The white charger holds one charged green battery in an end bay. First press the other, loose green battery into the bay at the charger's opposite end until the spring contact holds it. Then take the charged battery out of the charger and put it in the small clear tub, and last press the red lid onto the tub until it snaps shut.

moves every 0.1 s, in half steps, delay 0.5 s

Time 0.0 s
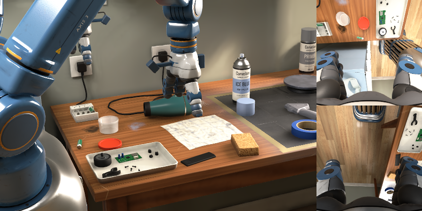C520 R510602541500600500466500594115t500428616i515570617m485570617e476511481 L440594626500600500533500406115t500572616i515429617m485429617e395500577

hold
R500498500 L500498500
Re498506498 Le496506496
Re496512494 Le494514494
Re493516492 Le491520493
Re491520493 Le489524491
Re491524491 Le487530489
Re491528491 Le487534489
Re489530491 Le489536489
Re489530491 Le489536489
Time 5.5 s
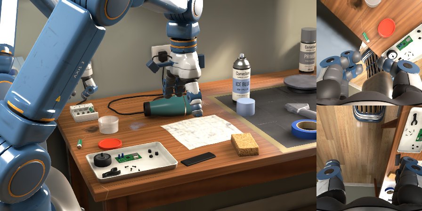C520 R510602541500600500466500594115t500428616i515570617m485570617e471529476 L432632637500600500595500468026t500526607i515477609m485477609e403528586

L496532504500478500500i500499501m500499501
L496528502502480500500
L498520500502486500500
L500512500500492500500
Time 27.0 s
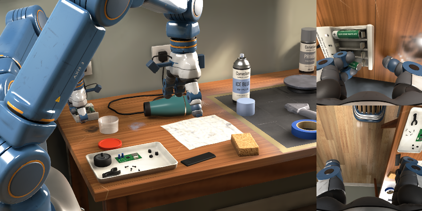C520 R510602540500600500466500594115t500428616i515570617m485570617e471529476 L424668693503598522536519409050t500537609i515464610m484465609e404571621

L506508498501502486500m507497503
L506510500501502490500
L506510500
L506510500498502496500
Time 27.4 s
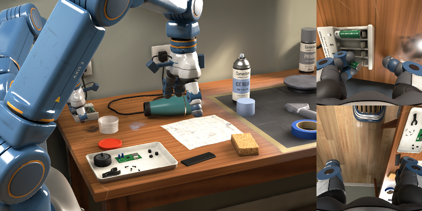C520 R510602540500600500466500594115t500428616i515570617m485570617e471529476 L424668693512596525538519409050t500537609i515464610m484465610e398569620

hold
hold
L506512500
L508514499m506497502
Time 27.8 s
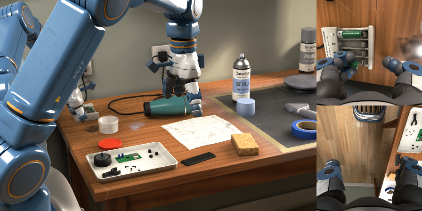C520 R510602540500600500466500594115t500428616i515570617m485570617e471529476 L424667693519594528539518410050t500537609i515464610m485464610e395569620

L510514499
R500500502 L510516499
L510516499
L510516499m506498502
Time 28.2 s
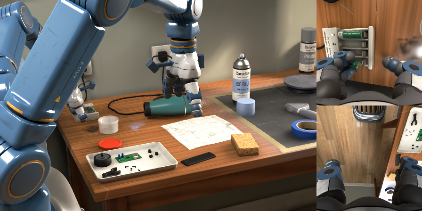C520 R510602540500600500466500594115t500428616i515570617m485570617e471529476 L424667693520594528539518410050t500537609i515464610m485464611e395569620

hold
hold
hold
L506510498
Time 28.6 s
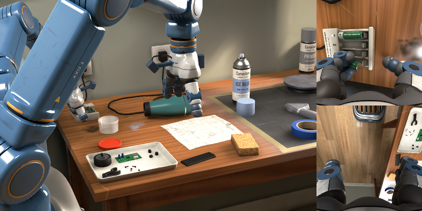C520 R510602540500600500466500594115t500428616i515570617m485570617e471529476 L424667693520594528539519410051t500537609i515464610m485463610e395569620

L504504498m506499502
L502494498496502500500
L500482498494502502500
L500470496495502508500
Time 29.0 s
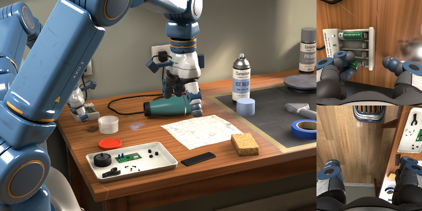C520 R510602540500600500466500594115t500428616i515570617m485570617e471529476 L424667694520594528539519410051t500537609i515464610m485463610e395569620

L503464490493502511500m505500500
L512472469483502509500m505501499
L523484450474504506500i495500499
L528490440472504502500
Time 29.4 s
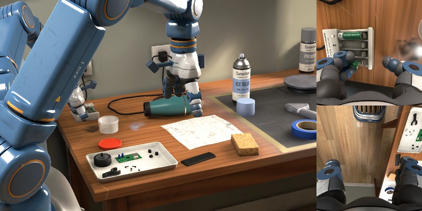C520 R510602541500600500466500594115t500428616i515570617m485570617e471529476 L425665693519595526538517409051t500537609i516464610m486463612e396568620

L528492438472504502500m504501499
L521506450476504502500m504501499
L514524467480502499500m504501498
L509538479486502499500e499534516
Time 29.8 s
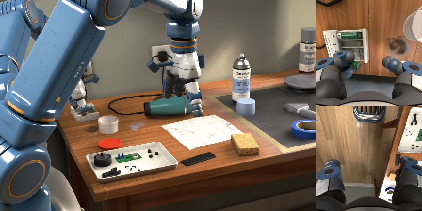C520 R510602541500600500466500594115t500428616i515570617m485570617e471529476 L427660687513598514535508407051t500537609i516464610m486463612e400564618

L503540486490500499500
L501530490494500498500
L503520492i494499501
L504514494m503501500
